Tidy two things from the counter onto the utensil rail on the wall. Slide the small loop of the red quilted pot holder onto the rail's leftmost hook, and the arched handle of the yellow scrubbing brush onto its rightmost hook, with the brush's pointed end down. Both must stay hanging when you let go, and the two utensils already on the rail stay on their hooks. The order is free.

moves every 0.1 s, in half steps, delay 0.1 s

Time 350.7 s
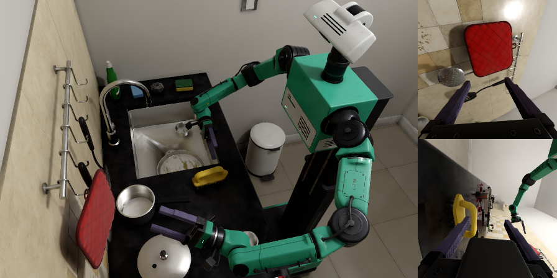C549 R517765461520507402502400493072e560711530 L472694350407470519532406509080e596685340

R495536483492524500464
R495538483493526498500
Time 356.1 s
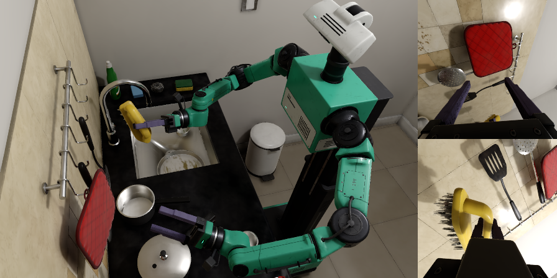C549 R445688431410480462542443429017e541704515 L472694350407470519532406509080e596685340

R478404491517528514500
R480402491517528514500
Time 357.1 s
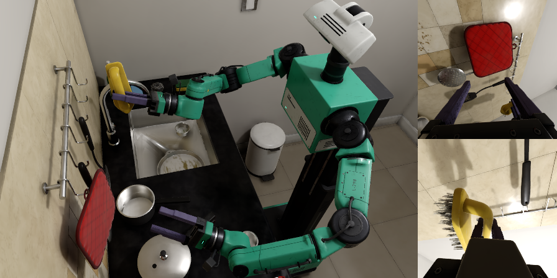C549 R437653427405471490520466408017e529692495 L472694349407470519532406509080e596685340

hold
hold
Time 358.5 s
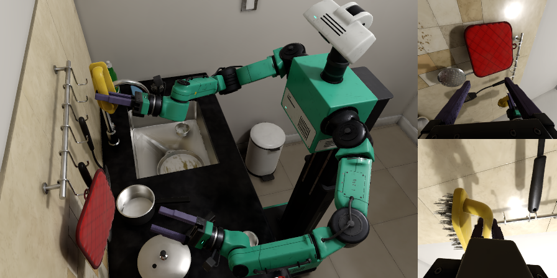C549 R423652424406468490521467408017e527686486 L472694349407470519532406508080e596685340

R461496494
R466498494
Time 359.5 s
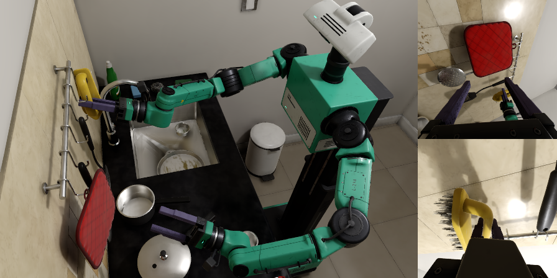C549 R414656421406469489521467408017e528680477 L472694349407469519533406509080e596684340

R504500504499500501517
hold
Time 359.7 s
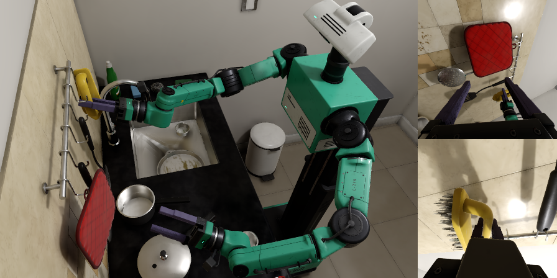C549 R414656421406468490521467408017e528680477 L472694349407470519532406509080e596684340

hold
hold
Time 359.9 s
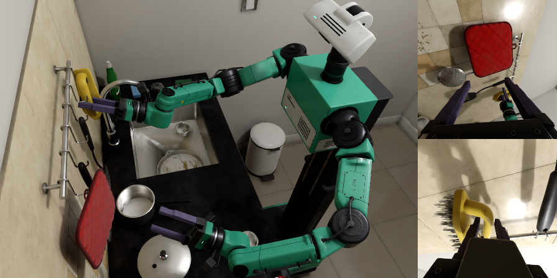C549 R414656421406468490522466408034e528680477 L472694349407469519533406508080e596685340

R507498504e499494501
R523502506e497510520
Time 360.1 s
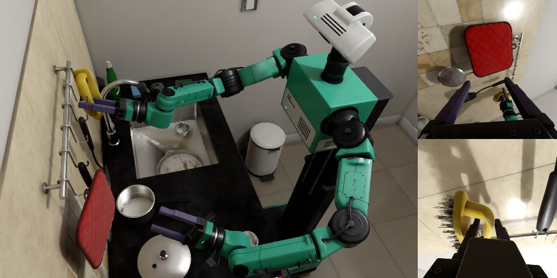C549 R415656421406468489522466408034e527680477 L472694349407470519532406509080e596685340

R541508511
R553514512
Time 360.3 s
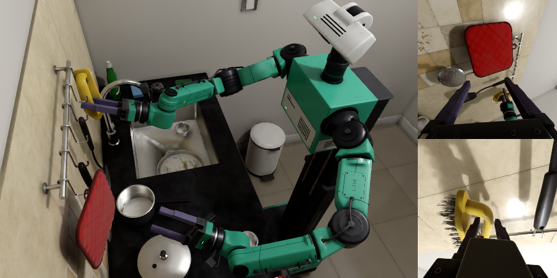C549 R419657422406468490521466408034e527684482 L472694349407470519532406508080e596685340

R561516511
R570520513
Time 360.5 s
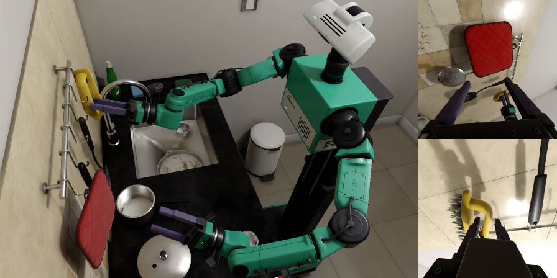C549 R425659422406469489522466408034e528689486 L472694350407469519533406509080e596685340

R578524512501500501540e516542543
R575524511500500500540e518536539
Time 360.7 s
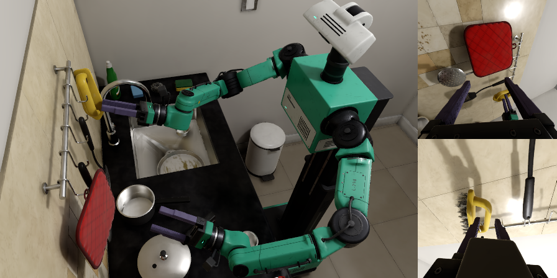C549 R433662423406469489522467408034e530694492 L472694349407469519533406509080e596685340

R568520513499500501540e516532529
R552514511499502501525e514524520
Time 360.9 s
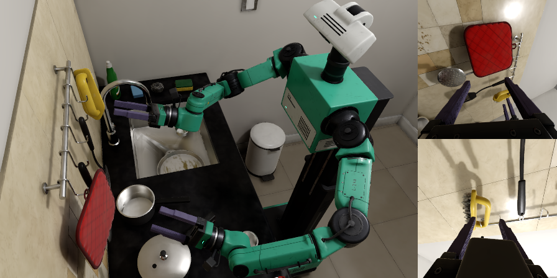C549 R441665424406469489522467408074e532698496 L472694349407469519533406509080e596685340

R535508508
R518502505
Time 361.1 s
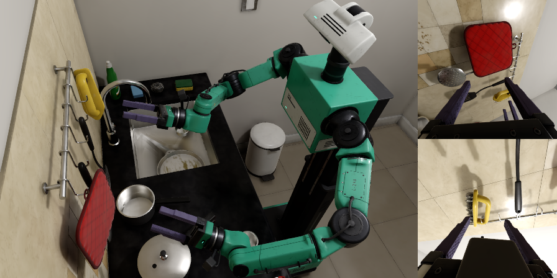C549 R445666425406468489522466408079e533700497 L472694350407469519533406509080e596685340

R506500503
hold
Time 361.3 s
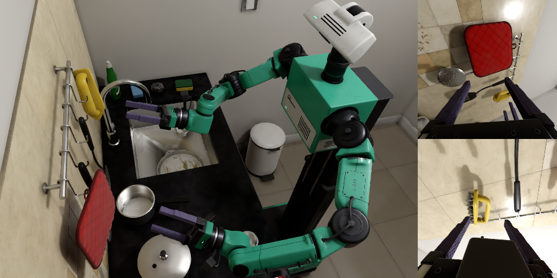C549 R445666425406468490521466408079e534700497 L472694349407469519533406509080e596685340

hold
hold
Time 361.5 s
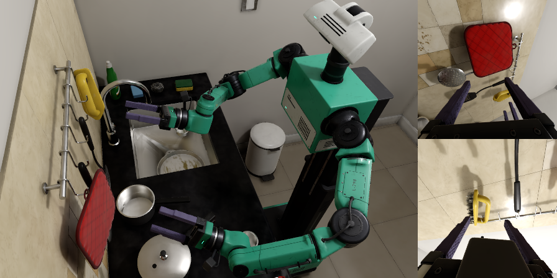C549 R445666425406468490521466408079e534700497 L472694349407470519532406508080e596685340

hold
hold
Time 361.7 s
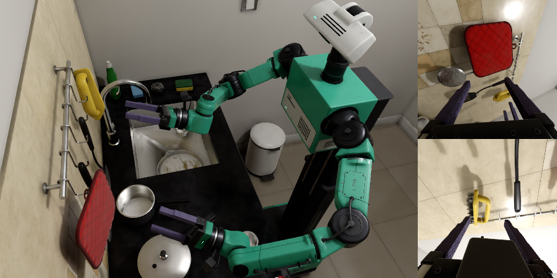C549 R445666425406468490521466408079e534700497 L472694349407469519533406509080e596685340

hold
hold
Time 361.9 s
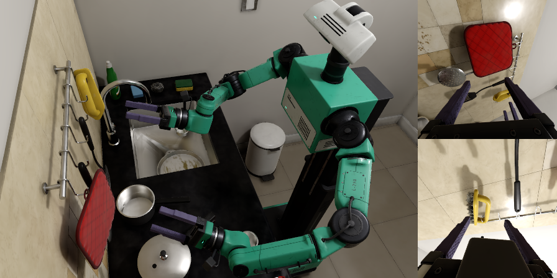C549 R445666425406468490521466408079e534700497 L472694349407470519532406509080e596685340

hold
hold
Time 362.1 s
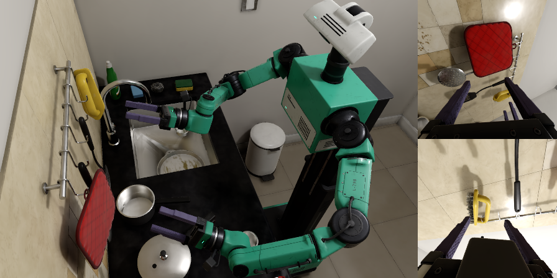C549 R445666425406468490521466408079e534700497 L472694349407470519532406509080e596685340

hold
hold
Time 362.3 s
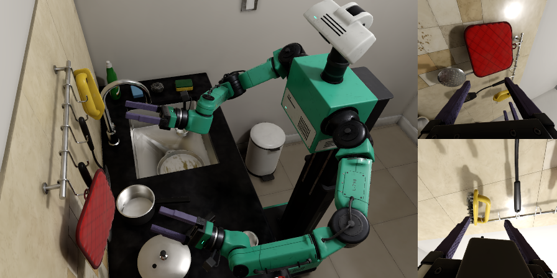C549 R445666425406468490521466408079e534700497 L472694349407470519532406509080e596685340

hold
hold
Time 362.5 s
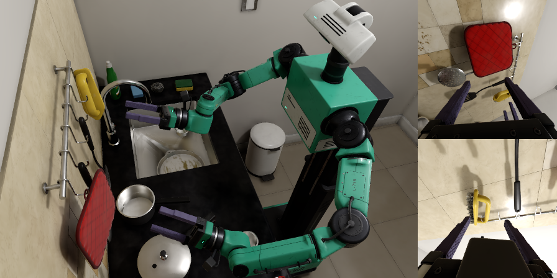C549 R445666425406468490521466408079e534700497 L472694349407470519532406509080e596685340

hold
hold
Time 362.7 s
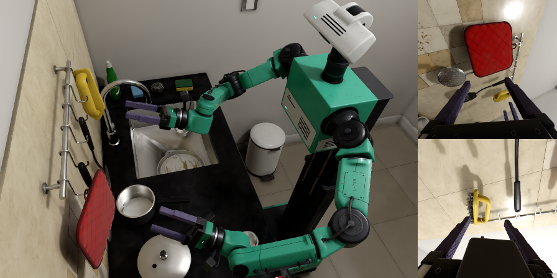C549 R445666425406468490521466408079e534700497 L472694349407470519532406509080e596685340

hold
hold
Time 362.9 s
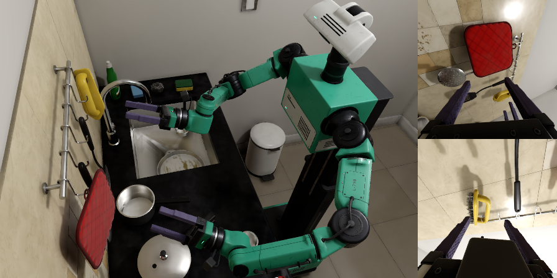C549 R445666425406468490521466408079e534700497 L472694349407470519532406509080e596685340

done
